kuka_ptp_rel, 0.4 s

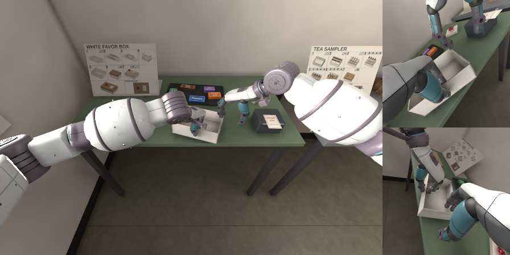R joints 78 51 -50 109 72 -67 -4, 714 -173 915, 0 0 -100, 64 77 0, 67, tips 21 15 153, 30 102 154, 6 102 154. L joints 86 35 -73 112 38 -71 49, 694 -22 846, 1 0 -100, -90 44 -1, 0, tips 21 -50 152, 25 -67 154, 6 -65 154. Torso joints 431. Base. Head 0 47. Camera 218 0 1385, 68 0 -73, 0 -100 0

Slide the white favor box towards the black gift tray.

R: PTP_REL {A1 -0.68, A2 5.05, A3 3.00, A4 9.44, A5 -11.25, A6 -5.55, A7 26.25}
R: GRIP(67.6)
L: PTP_REL {A1 0.61, A2 -0.36, A3 1.17, A4 3.59, A5 -0.65, A6 -5.52, A7 4.02}
L: SET_thumb({thumb_x -1.5, thumb_y -0.2, thumb_z -0.3})
L: SET_index({index_x -0.1, index_y 1.0, index_z -1.3})
